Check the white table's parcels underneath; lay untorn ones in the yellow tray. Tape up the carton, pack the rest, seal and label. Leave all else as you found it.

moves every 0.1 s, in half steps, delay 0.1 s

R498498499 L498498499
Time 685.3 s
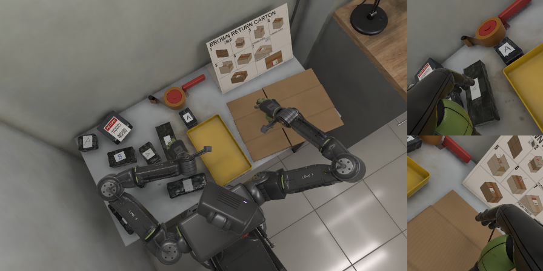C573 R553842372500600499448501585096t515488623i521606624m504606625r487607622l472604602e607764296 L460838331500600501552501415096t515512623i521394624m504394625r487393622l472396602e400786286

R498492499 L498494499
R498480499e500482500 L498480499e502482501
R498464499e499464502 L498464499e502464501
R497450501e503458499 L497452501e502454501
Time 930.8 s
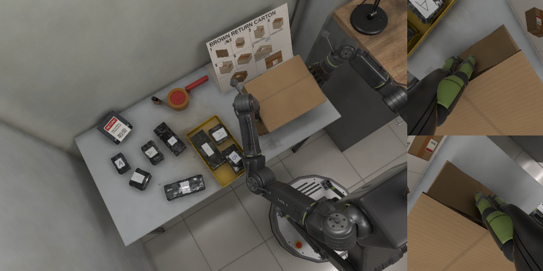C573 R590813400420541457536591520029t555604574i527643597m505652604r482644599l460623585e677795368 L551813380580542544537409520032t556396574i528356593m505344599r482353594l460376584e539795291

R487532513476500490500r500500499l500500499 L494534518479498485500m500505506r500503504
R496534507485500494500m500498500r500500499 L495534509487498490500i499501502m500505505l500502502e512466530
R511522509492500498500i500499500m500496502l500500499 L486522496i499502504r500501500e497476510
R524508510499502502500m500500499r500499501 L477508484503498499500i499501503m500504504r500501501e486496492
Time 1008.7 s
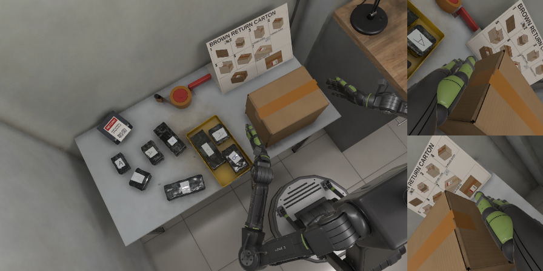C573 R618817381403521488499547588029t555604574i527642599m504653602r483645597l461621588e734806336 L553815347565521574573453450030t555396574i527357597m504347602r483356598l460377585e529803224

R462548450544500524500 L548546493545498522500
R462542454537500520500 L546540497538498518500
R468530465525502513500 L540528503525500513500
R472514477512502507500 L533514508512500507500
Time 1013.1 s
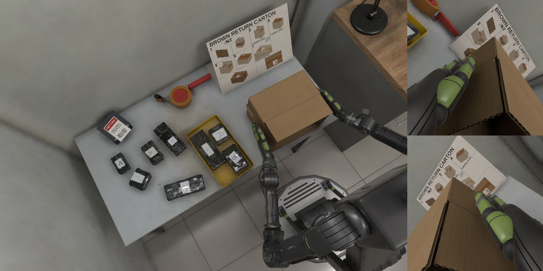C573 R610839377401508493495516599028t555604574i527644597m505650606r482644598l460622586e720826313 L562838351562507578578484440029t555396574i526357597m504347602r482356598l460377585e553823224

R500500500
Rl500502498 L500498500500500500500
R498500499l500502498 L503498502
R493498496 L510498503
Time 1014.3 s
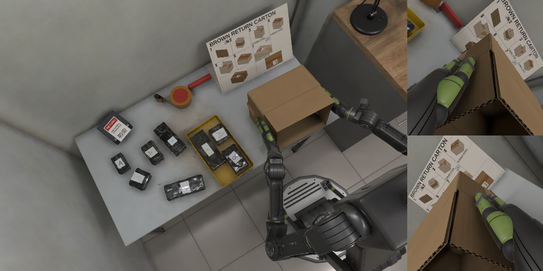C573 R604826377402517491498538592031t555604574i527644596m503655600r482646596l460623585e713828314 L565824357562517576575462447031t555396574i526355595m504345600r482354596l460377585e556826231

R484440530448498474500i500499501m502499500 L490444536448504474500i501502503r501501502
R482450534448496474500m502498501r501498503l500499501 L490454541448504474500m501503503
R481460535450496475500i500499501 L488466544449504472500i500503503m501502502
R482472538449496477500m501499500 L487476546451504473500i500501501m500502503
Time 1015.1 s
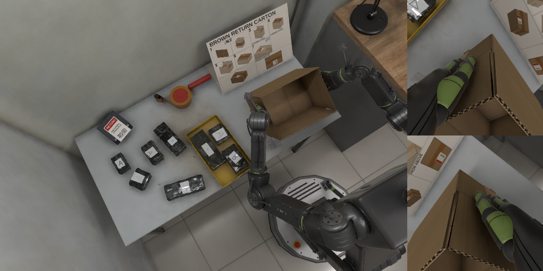C573 R598815394414540468526588539031t555604574i527644596m505655599r483646596l460623585e686812355 L558814375575540553547412499030t555396574i527356596m505346601r483354597l460377585e540810278

R477524540457498479500i499498501m500498501r500497503 L484528546458502477500i500503503m500502502r499501500
R479528532464498483500m499498504r500497504 L487530539464500479500m500503503r499502501
R480530526469500486500 L491534532469500482500i500503504r500502502e514428566
R487530518476500490500m499499503e461446523 L493532519478500487500i500504504e511436548
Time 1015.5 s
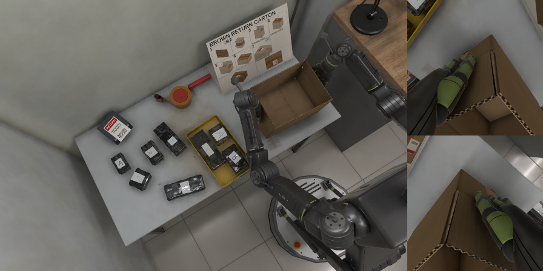C573 R594822402421541454540591512030t555604574i526644597m505654600r482646597l460623585e671799363 L554821384582541539532409527030t556396574i527356596m505346601r482355596l460377585e543796297

R498524508i500498502r501497503e486468515 L492524505t499500500i500504504r500502502
R512516507i501499500m500499502r501497503e506490506 L488516493m500503504r500502502
R527504509i501500499 L477504480503498499500i499503504r500502502
R537490508509502505500i501501497r500501499 L473488470510498503500i500500501m499500500r500500501
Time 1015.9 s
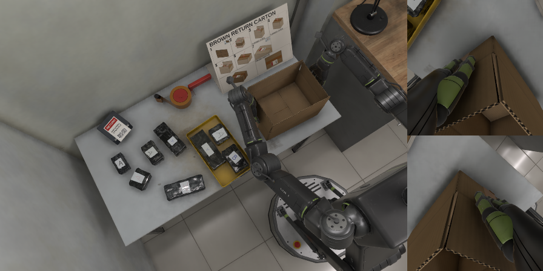C573 R595827405423540451543590506028t555604574i526641600m504653602r483643600l460623585e668792366 L551826385584540536529410533027t555396574i527360599m505348604r482357598l460377585e543789302

R538478499522502510500i500503496r500502498 L483472462520500509500i500497498m500498498
R536470491529500515500r500502498 L493460456527500514500i500497497m500498497r500498499
R536442482534500518500 L498436452534500518500
R538412476539500521500 L500406453540500519500i500498497r500499499
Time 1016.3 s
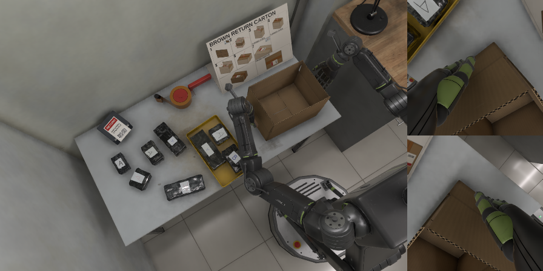C573 R602822405419541458536591520028t555604574i526641600m504653602r483644598l460623585e679799365 L547820377580541543537409519029t555396574i527357598m504347603r482356598l460377585e537797290

R538390471541500522500 L504386454542502520500i500498498
R535382472541500522500 L505382456542502520500i500498497
R530394476536498521500 L504394463538502518500
R524414479529498517500 L502414469530502513500
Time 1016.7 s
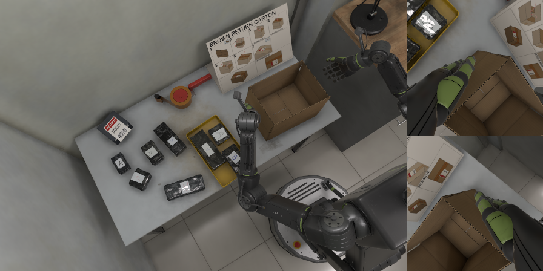C573 R610798400412539471522585548028t555604574i526641600m504653602r483645598l460623585e693802362 L548796368574539556552415491029t555396574i527357597m504347602r482355598l460377585e531800276

R514446488517498510500 L501446482518502508500
L501478494
R501496498
R501498498500500500500 L501498498501500498500
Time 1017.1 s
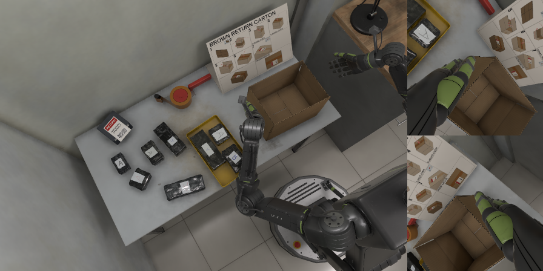C573 R612789399410536474516581557028t555604574i526641600m504653602r483645598l460623585e697801362 L548787365572536559556420481030t555396574i527356596m504347602r482355598l460377585e528799273

hold
hold
hold
R475486487497504494500 L513488513492498502500
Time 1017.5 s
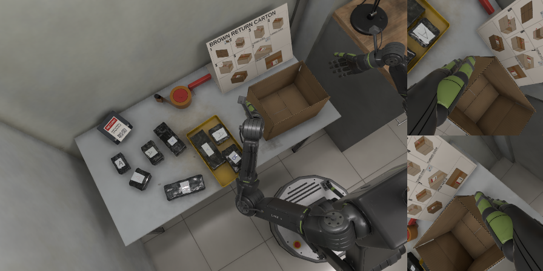C573 R612789399410536474516581557028t555604574i526641600m504653602r483645598l460623585e697801362 L548787364572536560556419481030t555396574i527356596m504347602r482355598l460377585e528799273

R446476477495508488500e456462532 L529478529485498505500
R423480469499510483500e445454535 L551480539486496508500e511462567
R413494463501510482500e426462526 L571492544487494511500e512458563
R409502458505508484500 L585502545489492514500e521464563
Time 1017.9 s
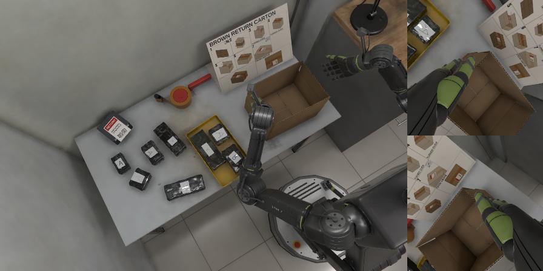C573 R600786394413545479528579554028t555604574i526641600m504653602r483645598l460623585e689795367 L556784372569544557560420490030t555396574i527356596m504347602r482355598l460377585e529794282

R414514456506508485500 L582516542494492515500
R441544470506506490500 L558544527496496511500
R478568487 L526568511497498505500
R521564508 L484564488
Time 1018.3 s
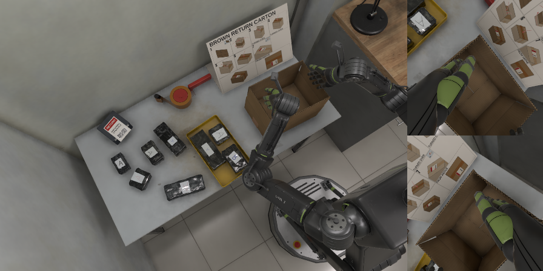C573 R584794387417554485538574556028t555604574i526641600m504653602r483645598l460623585e674793368 L570792380562554557567426497030t555396574i527356596m504347602r482355598l460377585e535790293

R556546526500500500500 L448548469
R579534535 L425534458m500500501
R584534538m500501499 L417534456
R576550536 L424550460m500499499
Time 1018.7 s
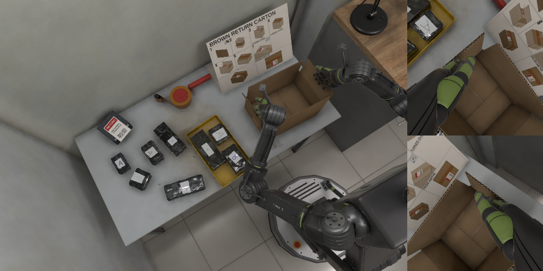C573 R597804393417554485537574556028t555604574i526641600m505652603r483645598l460623585e686800365 L558802373562553558567426497029t555396574i527356596m505348604r482356598l460377585e532797283

R563570530r499501499e569518478 L438568468m500499498e481516433
R542582520m499503497 L459580478m499497496r500498497
R522576510m498503496r499501498 L478576487
R513528505498500503500r499503495 L486528492501500498500m499496496r499497496
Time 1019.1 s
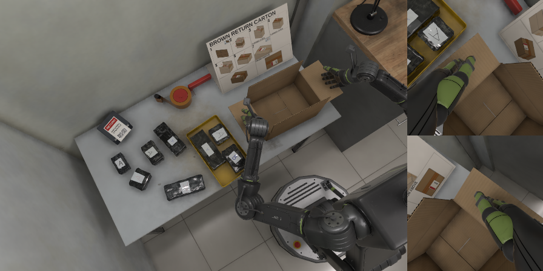C573 R608819399417553485537574556028t555604574i526641600m505653603r483644599l460623585e700804360 L547817368562553558567426497029t555396574i527356596m505349604r483356599l460377585e528801269

R512470503496496507500m499501499r498503496 L491470492504502493500m499496495r499499499
R513426501494494510500m500500501r498502497 L492426490505506487500m498497496
R516406500492494514500r499500500 L490404489506508485500r500501501
R513396498494492515500r500499501 L493396491506508485500
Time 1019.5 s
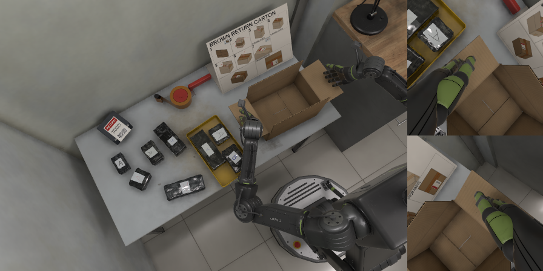C573 R611811400414548480531578554029t555604574i526641600m504654602r482646596l460623585e703803360 L544809366567547557562422493030t555396574i527356596m504346600r482355596l460377585e526800266

R505396496495492513500m500497502r501499501 L499398495505506487500m499499500
R500410496496494511500m500499500 L502410497506506490500m501501502
R499430495495496509500m500501499 L503428499505504491500m501502503
R500460496497498505500m500502498 L503460499503502495500
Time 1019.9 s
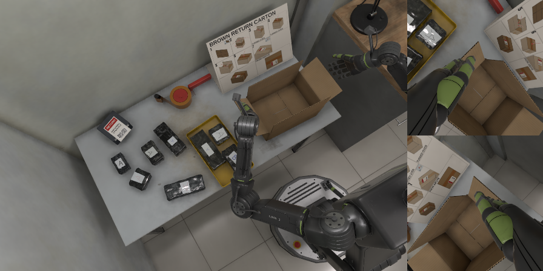C573 R612790399411539475521583552028t555604574i526641600m504652603r482645597l460623585e701796365 L544788365573539556554417486031t555396574i527356596m504345600r482355597l460377585e523793270

L504486498
R501498498
L501498498
R499494497 L499498497
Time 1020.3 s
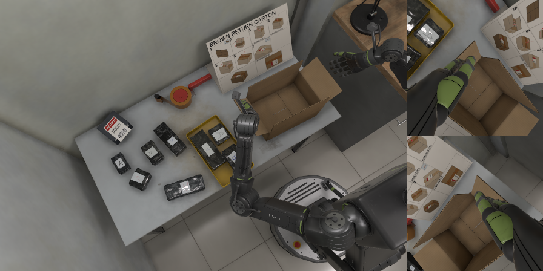C573 R612787399411537474520583551028t555604574i526641600m504653602r482645597l460623585e700795366 L544785365574537556553416485030t555396574i527356596m504346602r482355597l460377585e523791272

R499476497 L496496491500504504500
R502456497503498499500 L491494483498510511500
R509442493509490496500 L486490473498516520500
R513440489516480493500e501454522 L480488463498520527500
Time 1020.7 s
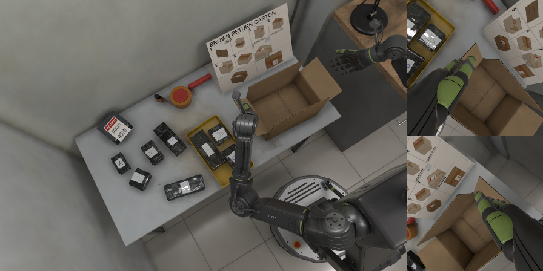C573 R612781399412538473520582553028t555604574i526641600m504653602r482645597l460623585e699792368 L543785363574542552557419483030t555396574i527356596m504346602r482355597l460377585e522790271

R520456486525468489500e524446519 L478486459497522528500
R526476483533460487500e533456510 L478486459496522530500
R530486481537454485500 L479486460496522530500e479466476
R533488480537452485500 L479488460496524530500e475458467
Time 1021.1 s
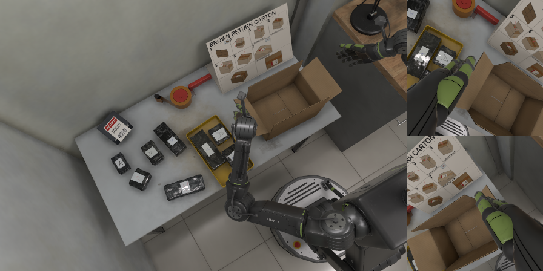C573 R617774396424552461510568573029t555604574i526641600m504653602r482645597l460623585e703782371 L538783354570559539570433475030t555396574i527356596m504346602r482355597l460377585e518785268

R536490479533452483500e531464502 L478492459497524528500e480464467
R537492480535452481500e534460501 L478498459497522528500e486478469
R539494481533452480500 L481504458496522530500
R542500481530452481500 L481506458496522530500
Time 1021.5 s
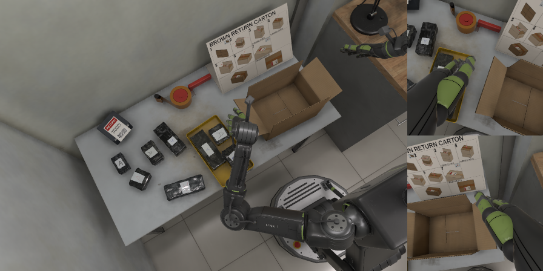C573 R625773391448572454487547588029t555604574i526641600m504653602r482645597l460623585e709775372 L532783344561575526578449463030t555396574i527356596m504346602r482355597l460377585e514777260

R543504482530450481500e534470494 L481506458497524528500
R546508481528448480500e537470492 L481506458497524528500
R551510481526448480500 L481508458496522530500
R552512479523448481500 L482512459496522530500
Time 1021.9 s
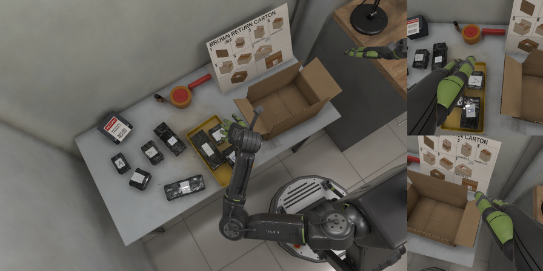C573 R636775388478588457459531586029t555604574i526641600m504653602r482645597l460623585e716770370 L527785335546588514580466451030t555396574i527356596m504346602r482355597l460377585e512775252

R553516480521446480500 L482518459497522528500
R555522481521446480500 L481524458497524528500
R559530479520444482500 L482526457496524530500
R562536478516444484500 L483526458497522528500
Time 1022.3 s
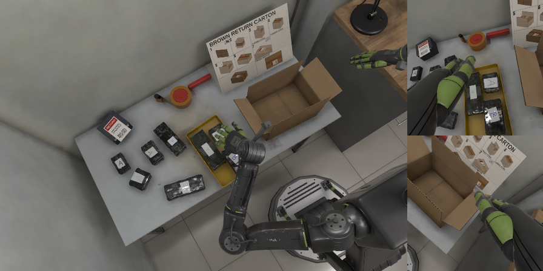C573 R649780384506595469431526567029t555604574i526641600m504653602r483645597l460623585e723769367 L522790326526596505576483437030t555396574i527356596m504346602r482355597l460377585e512773242

R562538478515444486500 L483526458497522528500
R559538479514446488500 L482526459497520528500
R547530484511456490500 L486520469498516522500
R532518489506470494500 L492512479499512513500
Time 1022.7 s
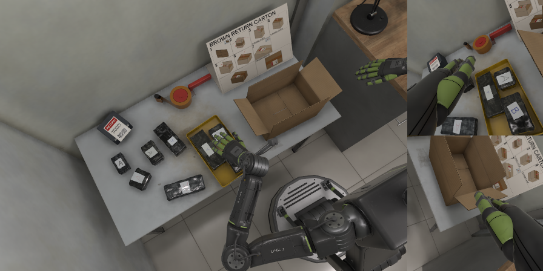C573 R663788381525596487412528537029t555604574i526641600m504653602r483645597l460623585e735769359 L517796317505600500568497426030t555396574i527356596m504346602r482355597l460377585e513768228

R516508496502486497500 L495506488499506506500
R505502499
R501500498500500500500i501503496
hold
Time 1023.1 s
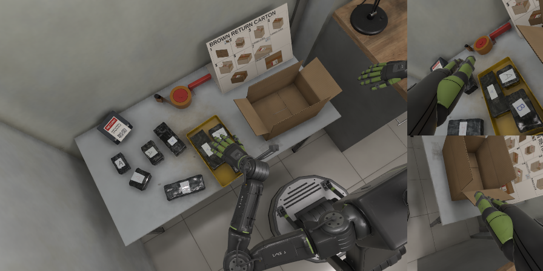C573 R666790380528596491409529529029t555604574i526641600m504653602r483645597l460623585e739768356 L516798315500600499565499424030t555396574i527356596m504346602r482355597l460377585e514765223

hold
Ri500503496
hold
Lt504502501i500502502m500501500
Lt519519512i498510511m500507507r500502503
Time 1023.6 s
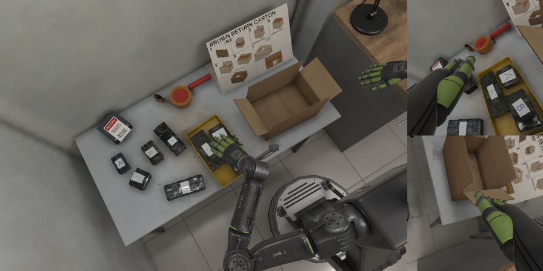C573 R666790380528596491409529529029t555604574i527642599m504653602r483645597l460623585e739768356 L516798315500600499565499424030t555396574i527356596m504346602r482355597l460377585e514765223

Lt522548530i497520518m500517514r502509510l502503503
R501498498 Lt500576544i495528521m500529518r503519516l505506507
Lt456590539i496526516m500539516r504530519l509513512
Lt445571521m500529509r503522513l509514513
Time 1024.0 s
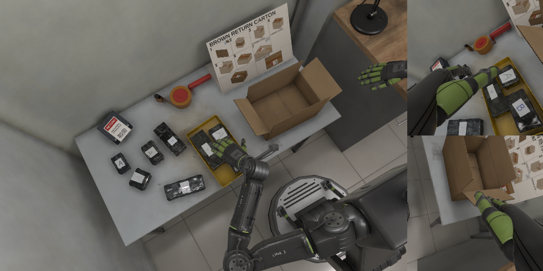C573 R666790380528596491409529529029t555604574i527642599m504653602r483645597l460623585e739768356 L516798315501600499565499424055t576439603i523375614m504364616r484365607l462380589e514765223

Lt458542505i499510505r502516507l506510508
Lt481519497m500505501r501509503l502504503
Ll502503502
Lt494503499 B501501499
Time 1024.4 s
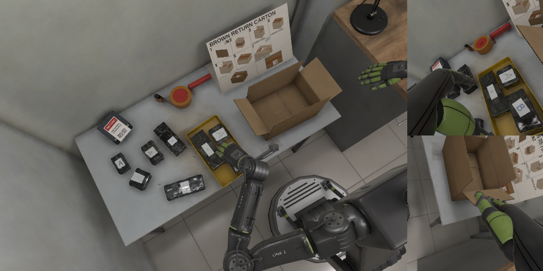C573 R666790380528596491409529529029t555604574i527642599m504653602r483645597l460623585e739768356 L516798315500600499565499424096t522510624i521393624m504393625r487390621l471393601e514765223

B506507496
Lt496500500 B513517492
B520527487
B527536482
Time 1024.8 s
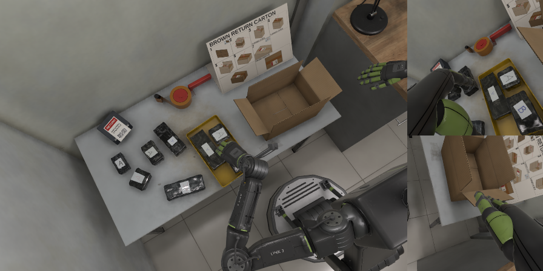C573 R665790380527596491409529530029t555604574i527642599m504653602r483645597l460623585e736768356 L514797317500600499564500423096t516513623i521394624m504394625r487393621l472395602e509765226

B533542479
B536547476
B538549475
B539549475
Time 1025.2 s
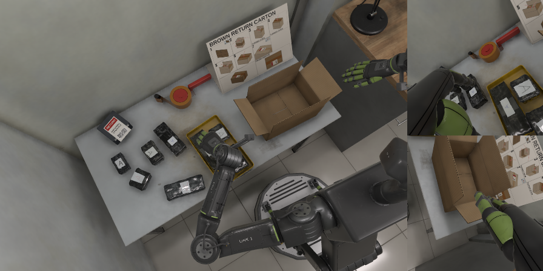C573 R648790382527596489411529536029t555604574i527642599m504653602r483645597l460623585e719768354 L494798329501600499559499419096t515512623i521394624m504394625r487393621l472395602e485765237

B538548476
B535544477
B530539480
B524532484
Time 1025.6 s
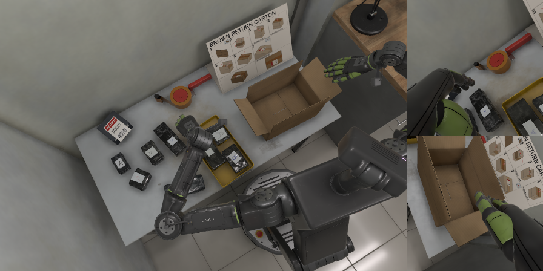C573 R630790387526596487414529542029t555604574i527642599m504653602r483645597l460623585e700768352 L473798345501600499553499415096t515512623i521394624m504394625r487393621l472395602e457765255

B517523489
B510513493
hold
hold
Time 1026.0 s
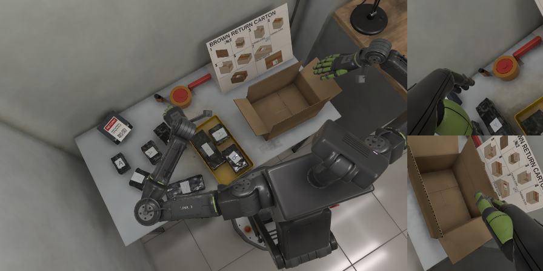C573 R621790389526596486416530546029t555604574i527642599m504653602r483645597l460623585e690767351 L462798353501600499549499413096t515512623i521394624m504394625r487393621l472395602e444765264

Ri500502498
Ri500503496
Ri500502497
Ri500501498
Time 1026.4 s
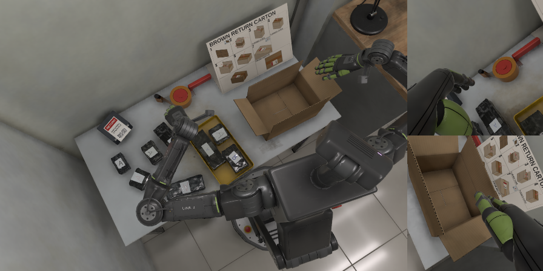C573 R623790389525596486416529546030t555604574i527644597m504653602r483645597l460623585e690768352 L464797353500600499549499413096t515512623i521394624m504394625r487393621l472395602e444765264

Ri500499501
Ri500499501
hold
hold
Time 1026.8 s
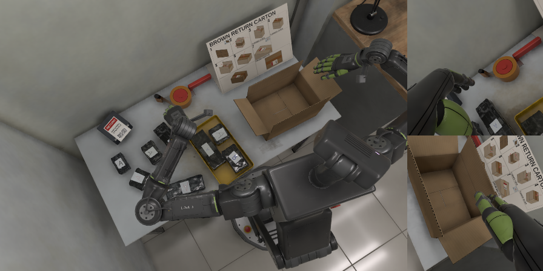C573 R622790389526596486416529546030t555604574i527644597m504653602r483645597l460623585e690768352 L463798354500600499549499413096t515512623i521394624m504394625r487393621l472395602e444765264

L500498493500510500500t500499500i500501500r500505500l500504502
L497498485498524499500t500490503i500505502m500503501
L496498475497538498500t500496501i500503501m500505500
L496498467497550498500t500487503i500507502m500503500
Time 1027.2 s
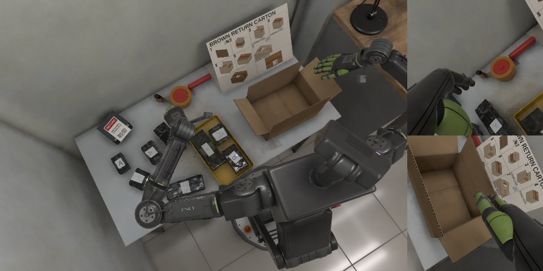C573 R622790389526596486416529546030t555604574i527643597m504653602r483645597l460623585e690768352 L463798352500600498542498409096t515510624i521396625m504394626r487397621l472398603e444762260

L495498465498556496500t500479502i500511502m500504500
L494496466498556496500t500498501i500501501m499500500
L494496466498556496500t500498500i500501500m500502500
L495498465498558496500t500515497i500493498m500500499l500502501
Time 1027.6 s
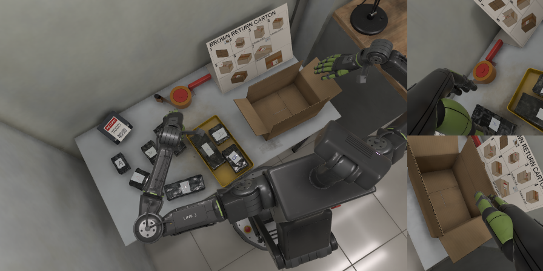C573 R622790389526596486416529546030t555604574i527643597m504653602r483645597l460623585e690768352 L462798345500600495502495400076t515493627i521406627m504399626r487398621l472399604e446750249

L493498465497558498500
L494498466497558498500i500496499m500499500
L495500465497558498500
L495504465497558498500
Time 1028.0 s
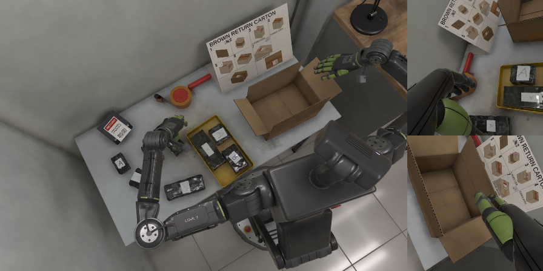C573 R622790389526596486416529546030t555604574i527643597m504653602r483645597l460623585e690768352 L461798338500600493460493409092t515506625i521399625m504399625r487398621l472401605e448746246

L497508466497558498500
L497510466497558498500
L495512465497558498500
L495514465497558498500
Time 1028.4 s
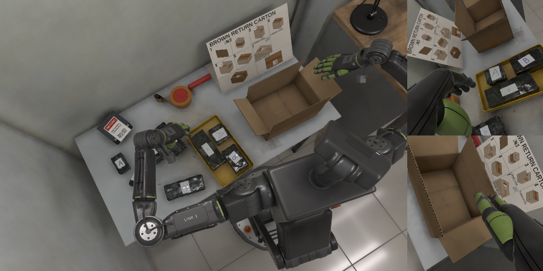C573 R622790389526596486416529546030t555604574i527643597m504653602r483645597l460623585e690768352 L460800330497600491425492435094t515508624i521399625m504398625r487398621l472401605e447749247

L496514463497558498500
L498514464496558500500
L497514466496558500500
L495514465494558499500
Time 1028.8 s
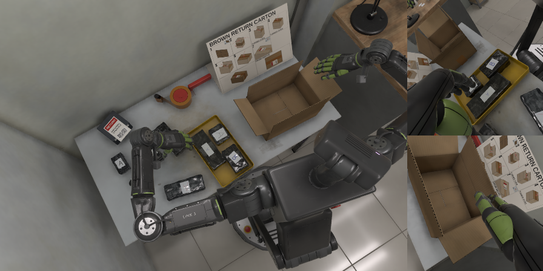C573 R622790389526596486416529546030t555604574i527643597m504653602r483645597l460623585e690768352 L459803323494599491404492474094t515508624i521399625m504398625r487398621l472401605e446753251

L495518465495558497500
L497524466497558498500
L495536465496556500500
L496546463496556500500
